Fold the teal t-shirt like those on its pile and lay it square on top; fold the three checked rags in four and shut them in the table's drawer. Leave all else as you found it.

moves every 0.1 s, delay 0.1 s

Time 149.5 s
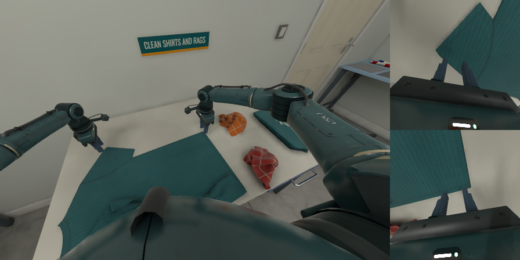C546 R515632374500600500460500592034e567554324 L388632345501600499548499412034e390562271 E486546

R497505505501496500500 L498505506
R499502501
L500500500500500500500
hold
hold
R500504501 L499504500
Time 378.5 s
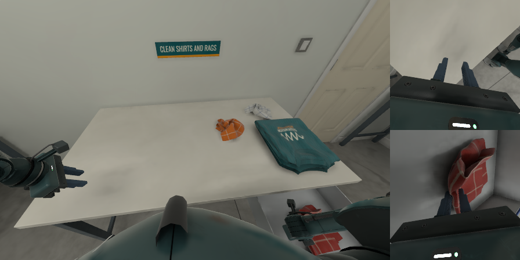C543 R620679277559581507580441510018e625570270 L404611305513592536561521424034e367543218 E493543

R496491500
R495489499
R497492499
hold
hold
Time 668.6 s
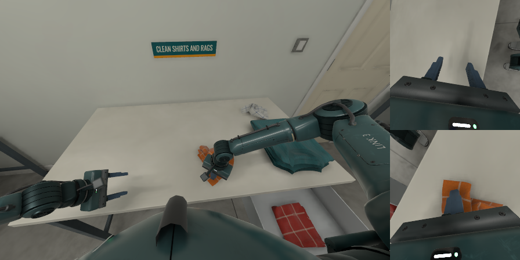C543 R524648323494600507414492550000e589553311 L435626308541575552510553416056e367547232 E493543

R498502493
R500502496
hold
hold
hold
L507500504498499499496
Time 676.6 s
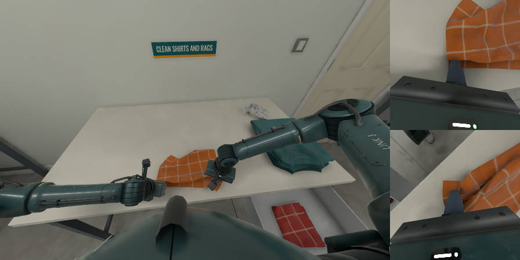C543 R526648318492600505406491532000e592552310 L462647316509586550598500482000e389574271 E493543

L497503497
L498503498
R501502499 L498502499499500500500
hold
hold
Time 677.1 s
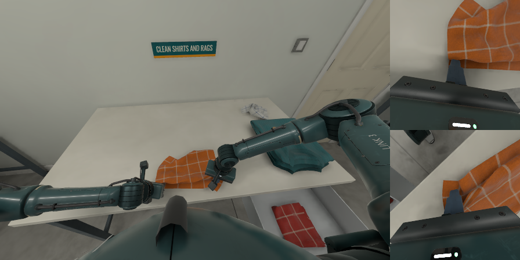C543 R526648318492600505406491532000e592552310 L461647314507586550599500485000e388575270 E493543

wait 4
R501502499500499499500 L500503499
R501502498 L500502498
R501502497500497499500 L499502497497499500500
R501502496500496499500 L499503495496499500500
R501502495500494499500 L499503493495499501500
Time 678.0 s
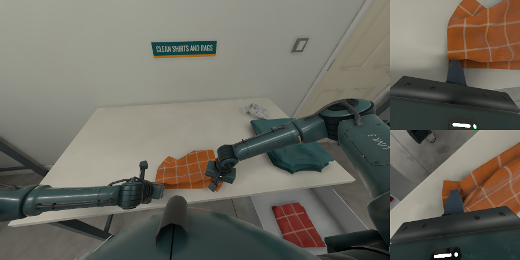C543 R526648317493600505405492529000e592552310 L460647314507587548599500486000e388575270 E493543

R501502494500493499500 L499502490494499501500
R502502492500491499500 L500503489493499501500
R502502491500490498500 L499503488492499501500
R502502491500490498500 L499502487491499501500
R501502490500489498500 L499502486491498501500
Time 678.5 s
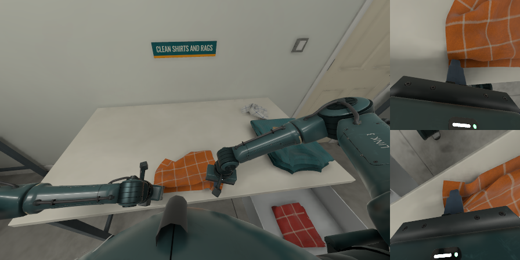C543 R526648314495600505401494514000e591551311 L460647309505592538599500488000e388574271 E493543

R502502489500488498500 L499502486490498501500
R502502489500487498500 L499502485490499501500
R502501489500487498500 L499502485490499501500
R501502489500488498500 L499502485490498501500
R502502490500488498500 L499502486491498501500
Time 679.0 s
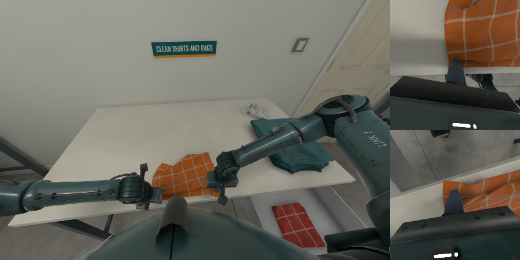C543 R527648308497600504400498492000e590550311 L460648301503597522600499491000e388573272 E493543

R502501491500489498500 L499502487491499502500
R501502492500490498500 L500502488492499501500
R501502492500490499500 L500502489493499501500
R501501492499492499500 L499502490494499501500
R501501494500494499500 L500501492495499501500
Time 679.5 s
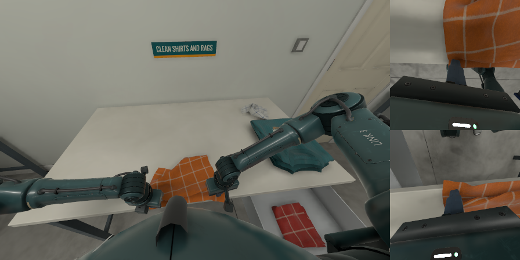C543 R527648304499600504404500474000e588549312 L459648295500600508600500493000e389573273 E493543

R501502496500495499500 L500501494496499500500
L500502496497499500500
R501501498500498500500
R500501499500499500500
hold
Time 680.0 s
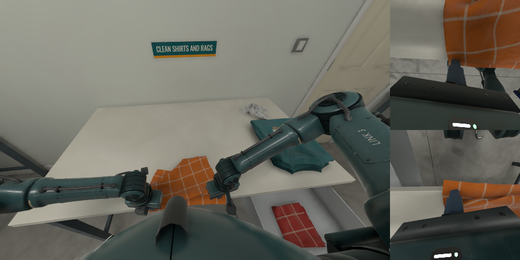C543 R528648303500600504406501467000e587549313 L459648293500600504600500495000e389573273 E493543

R500501500
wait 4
R500495499e507503497 L500495498
R500488498500501500510e513503495 L500489497499501500510
R500484498500506500507e510499496 L500484499500506500507
R500483499500510500509e507496497 L500483499500511500509
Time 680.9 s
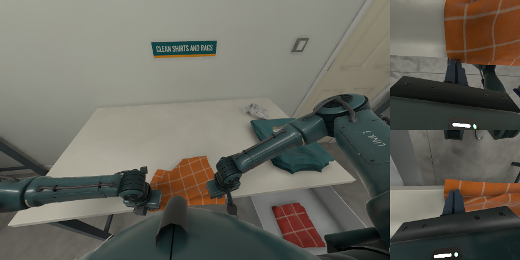C543 R528646302500600504405501468002e589550312 L459646292500600503600500494003e389572273 E493543

R500483500500514500500e508495497 L500483499500514500500
R501484499500516500508e506493498 L500484499500515500508
R501487499500516500500e505496498 L500487499500516500500
R500491500500514500503e502497499 L500491499500515500503
R500495500500512500500e502500499 L500495500500512500500
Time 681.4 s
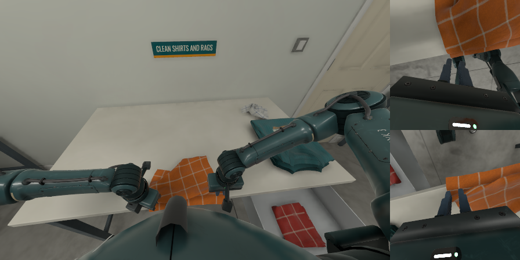C543 R528637302501600504400501492017e593547310 L459637291501600503595500470017e387567274 E493543

R500498500500509500500 L500498500500508500500
L500500500500504500500
hold
hold
hold
B496500500
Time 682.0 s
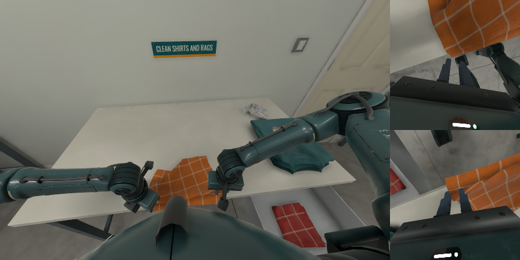C543 R528636302501600504400501505020e593547310 L459636291501600503591500458020e387565275 E493543

B484501500
B469501500
B455502500
B447502501
B444503501
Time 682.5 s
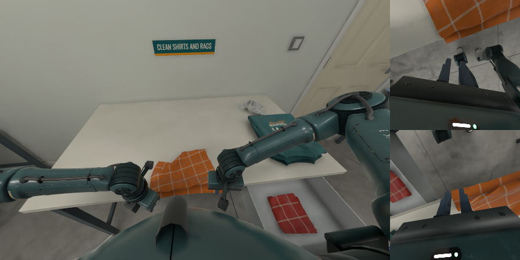C543 R528636302501600504400501505020e593547313 L459636291501600503591500458020e387565278 E493543

B448502500
B457502500
B471501500
L500500502 B487501500
hold
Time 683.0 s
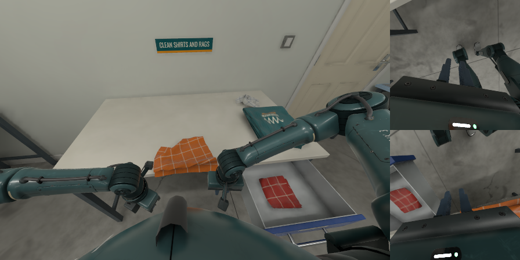C543 R528636302501600504400501505020e593547311 L459636292501600504591501458020e387565275 E493543

hold
hold
hold
hold
hold
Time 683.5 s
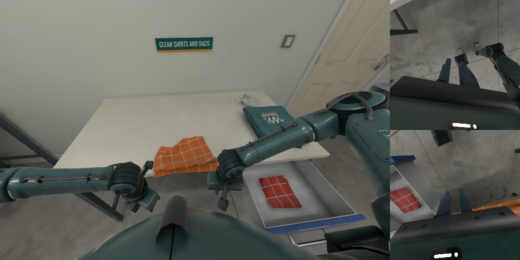C543 R528636302501600504400501505020e593547310 L459636291501600503591500458020e387565275 E493543

R501500501501502502500 L499500502502502500500
R502501502503505503503 L499501503505504501503
R503502504505509505500 L498502505507506501500
R503502505506511507503 L498502506509508502500
R503502506507512508500 L497502507511510502500
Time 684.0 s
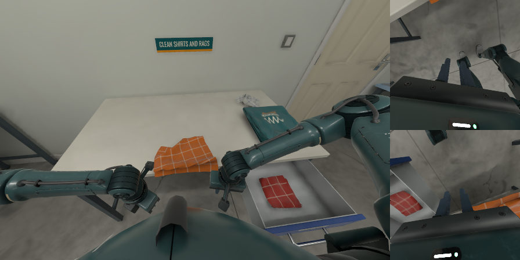C543 R529636303496600509401495514025e596548308 L459636293500599511588505452023e387565274 E493543

R504502507508513508500 L498503508511510502504
R504503508508514508500 L498503509511510502500
R503503507508514509504 L498503508512510502500
R503503508508513509500 L498503508512511502500
R503503508509513508500 L498504508512511502504
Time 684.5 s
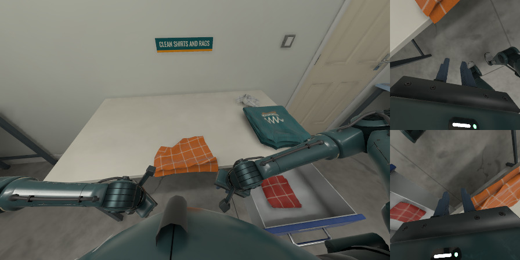C543 R531638306486596526409477536028e606553301 L458638297500595531577520439027e385566272 E493543

R503504508508513508500 L498504509512510502500
R503504508508514508505 L498503509512510502500
R503503508508514509500 L499503508511510502500
R503503508508513509500 L499504508511510502504
R502504509508513508500 L499504509512510502500e497501495
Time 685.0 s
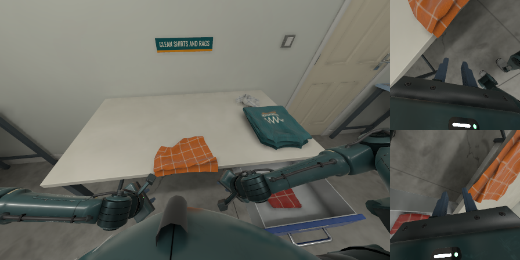C543 R532639310481589542424459550033e611561294 L457639301504587549564535432031e384568269 E493543

R502504509508512509504 L499504509512510503500
R500504509509510511500 L498504509513509505500
R500504509509507512500 L498504509513509507505
R500505509509506513500 L498504509513508508500
R500505509509505513505 L499505509514508508500
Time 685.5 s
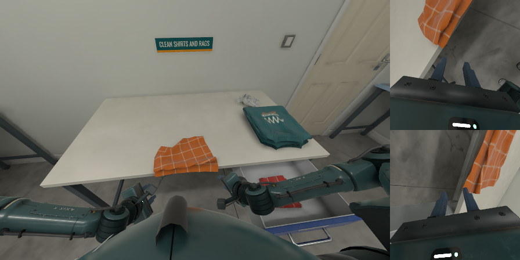C543 R533642316474575561446437555037e614568288 L456642307508573568546558432040e383570267 E493543

R500505508508505513500e503509490 L499505509514508508500
R500504509508506513500 L499505508513508508504
R500505509509506513500 L499505509513508508500
R500506509509506512504 L499506509514508508503
R500506509509505512500 L499506509514508508500
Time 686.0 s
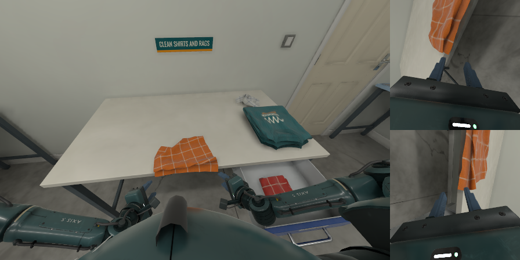C543 R533644320466559573466420549042e616573282 L455644311509558581528577442044e385575266 E493543

R500506509509505513500 L499506508513508508500e503511494
R500506508508505512500 L500506508513508507500e503511493
R500505507507505511503 L500505507512507506503e503511493
R501504506506504509500 L500505505509505505500
R501504504504503507500 L500503504506504504500
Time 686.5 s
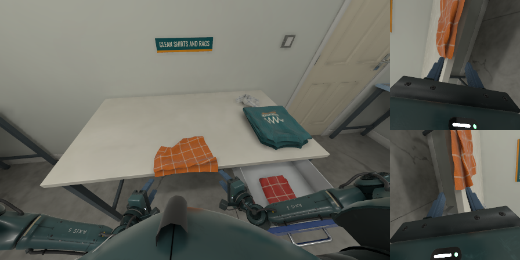C543 R533648324462537585491407537049e614581278 L455647315516537592508592462050e387581264 E493543

R501502503 L500502502504502502500
R500500501501500501500
L500500500500500500500
hold
R500500501
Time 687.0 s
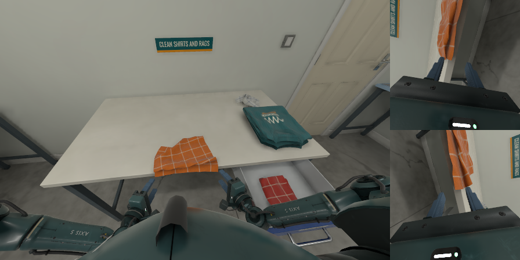C543 R533648325462533586496406534049e613583278 L455648316517533593504594466050e388582264 E493543

R498500503 L500500503
R497500506 L500500507500500500497
R495501510 L500500512
R494501513500500500497 L501501514
R494500515 L501501516
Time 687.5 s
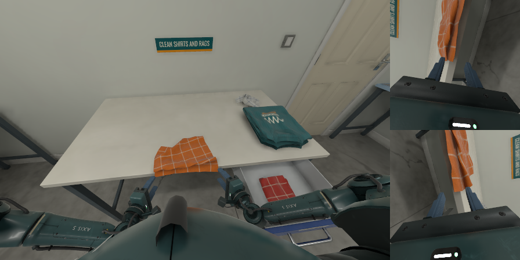C543 R531648329462533586496406534049e612584279 L455648320517533593504594466047e389582265 E493543

R494500516 L501501517
R493500515 L502501516
R494501514500500500497 L501501515500500500497
R495501511 L501500512
R496500508e495499507 L500500508
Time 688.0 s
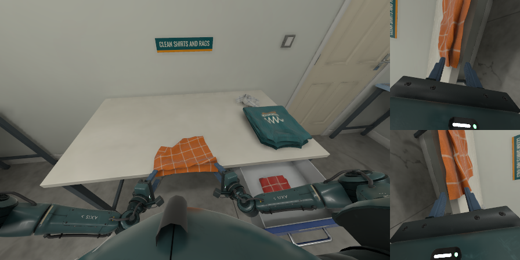C543 R528649336462533586496406534043e609585282 L456649328517533593504594466044e390581268 E493543

R498500504 L500500504
hold
hold
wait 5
L500500501
R500499501
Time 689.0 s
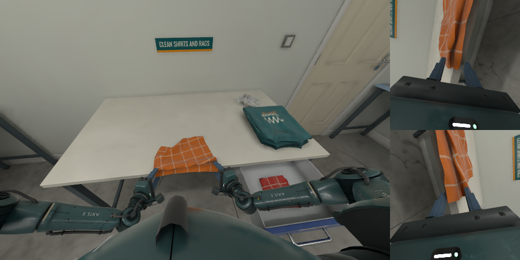C543 R528649338462533586496406534043e607585284 L456649330517533593504594466044e391581268 E493543

hold
hold
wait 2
R500500499500500500490 L500500499500500500490
R500500498500500500480 L500499499500500500480
L500499498e501498503
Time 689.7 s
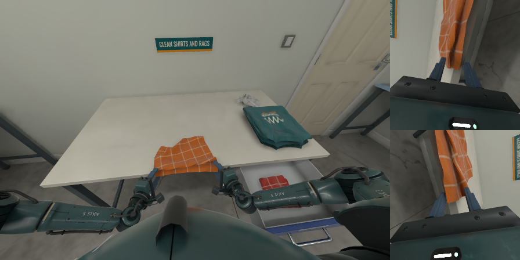C543 R528648338462533586496406534043e607584284 L456648330517533593504594466041e391581268 E493543

R501500498500500500480 L500499498500500500482
R501499498 L501499498
R500499498500500500484 L500498499500500500492
R500499499 L500499498500500500486
R500499498 L500499498
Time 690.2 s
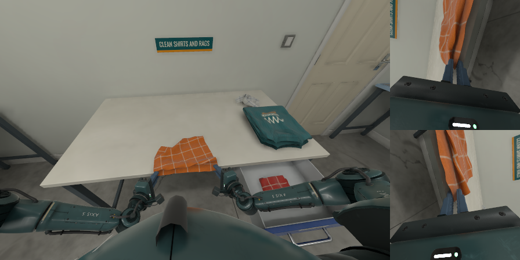C543 R528648337462533586496406534010e608584283 L456648329517533593504594466009e391580269 E493543

hold
hold
hold
R500493500498500500500 L500492500498500500500
R500485500495500499500 L500484499496500500500
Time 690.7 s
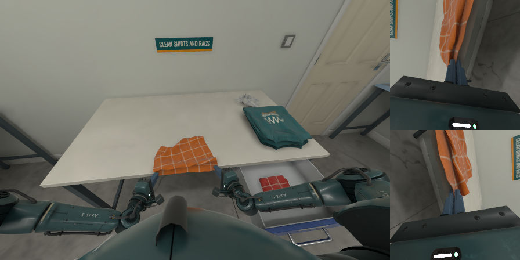C543 R528648337462532587496406534002e608584283 L456648328517533593504594466002e391580269 E493543

R499474500493500499500 L500475499493500500500
R499468499492500499500 L499469498492500499500
R499463500491500499500 L499464499491500499500e484470499
R498461501491500499500 L499462500491500499500e486467501
R497460502491500499500 L498460502491500499500
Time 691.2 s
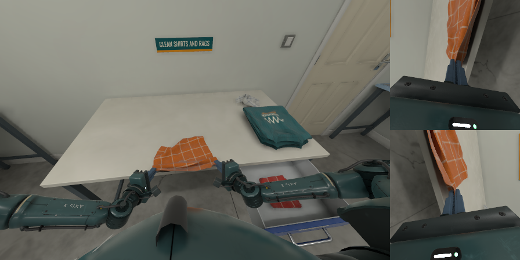C543 R528634336463544582495411545002e614575284 L456634328517544588505589455002e384570268 E493543

R497461503492500499500e506471509 L497460504491500499500
R496460505492500499500 L497460505492500499500
R496460506492500499500 L496461506492500499500
R497461506491500499500 L496461506492500499500
R497461506492500499500e501485503 L497461506492500500500e495465497
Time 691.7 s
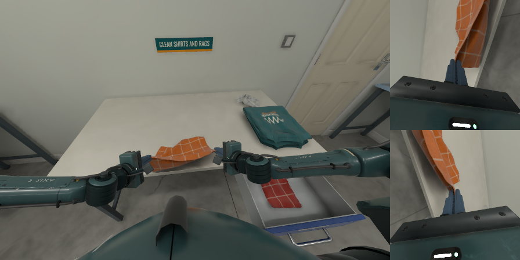C543 R526613338464556574493419558002e617560288 L454613330518557580507581441002e378553266 E493543

R497460505493500499500e500473506 L498461506493500500500e497464496
R499460504493499499500e500466506 L499460505493500499500
R499458504495500499500 L499460504494500499500
R499460502495500499500 L499460503495500500500
R499460502496500500500 L499460503496500500500
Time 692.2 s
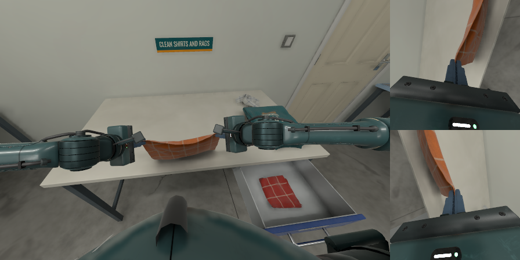C543 R525591341465566567492427568002e618546291 L454591333519566573508573432002e376535264 E493543

R500459503496500500500 L499460504496500500500
R500461503496500499500 L499462503496500500500
R500465503497500499500 L500465502497500500500
R500472502497500500500 L500472502498500500500
R500479501e497487500 L501480501498500499500
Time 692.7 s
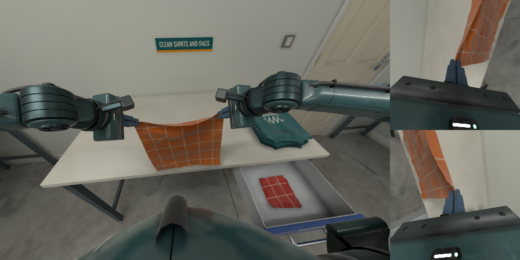C543 R525572342465570562491431572002e617536291 L453572334520570569508569428002e377525261 E493543

R500489501499500500500 L500489501
hold
hold
hold
hold
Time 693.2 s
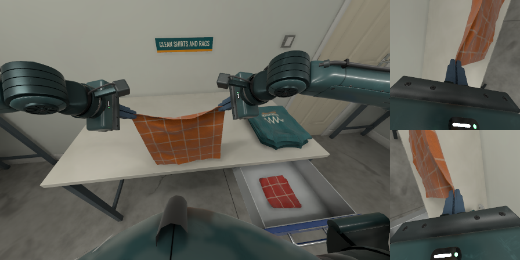C543 R525564343465571561491433574002e616533291 L453564334520571567509567426002e377522260 E493543

hold
hold
R500500500
hold
hold
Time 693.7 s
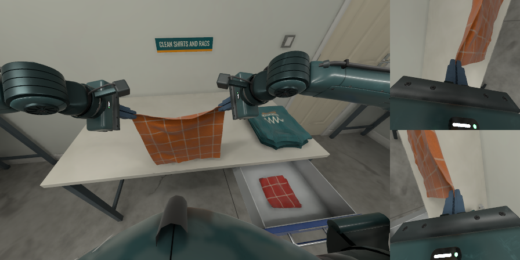C543 R525565343465571561491433574002e616533291 L453564334520571567509567426002e377523260 E493543

hold
hold
hold
hold
hold
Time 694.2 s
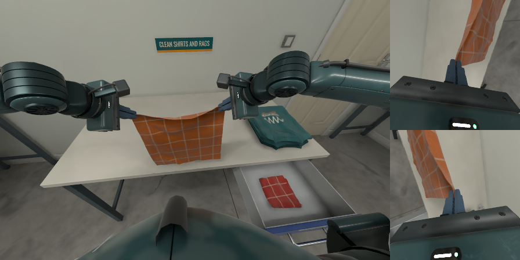C543 R525565343465571561491433574002e616533291 L453564334520571567509567426002e377523260 E493543

hold
hold
hold
hold
hold
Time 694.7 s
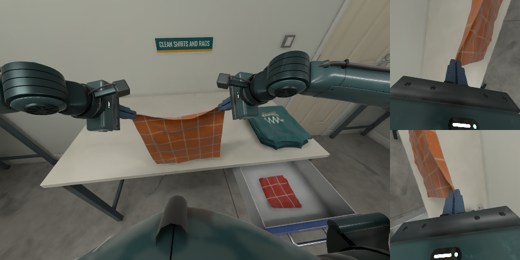C543 R525565343465571561491433574002e616533291 L453564334520571567509567426002e377523260 E493543

hold
hold
hold
R499507496499500500500 L499503495499500500500
R499514493498500500500 L497507490498500500500
